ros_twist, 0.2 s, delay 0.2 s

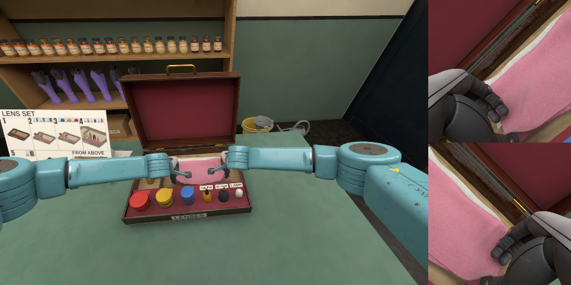R 558 -92 39, 0 0 -100, 100 1 0, 28, tips 15 25 125, 21 68 125, 4 68 125. L 548 117 38, 0 0 -100, -100 -2 0, 28, tips 15 -26 124, 21 -69 126, 4 -68 125. Base. Head -5 42. Camera 131 -7 594, 74 -6 -67, -9 -100 0

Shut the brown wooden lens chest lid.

right_twist: {linear: {x: -0.005, y: -0.002, z: 0.047}, angular: {x: 0.00, y: 0.00, z: 0.04}}
right_gripper: {position: 0.028}
right_thumb: {thumb_x: 0.000, thumb_y: 0.000, thumb_z: 0.000}
right_index: {index_x: 0.000, index_y: 0.000, index_z: 0.000}
right_middle: {middle_x: 0.000, middle_y: 0.000, middle_z: 0.000}
left_twist: {linear: {x: -0.002, y: 0.000, z: 0.051}, angular: {x: 0.00, y: -0.02, z: -0.02}}
left_gripper: {position: 0.028}
left_thumb: {thumb_x: 0.000, thumb_y: 0.000, thumb_z: 0.000}
left_index: {index_x: 0.000, index_y: 0.000, index_z: 0.000}
left_middle: {middle_x: 0.000, middle_y: 0.000, middle_z: 0.000}
cmd_vel: {linear: {x: 0.000, y: 0.000}, angular: {z: 0.00}}
head: {pan: 0.00, tilt: 0.00}
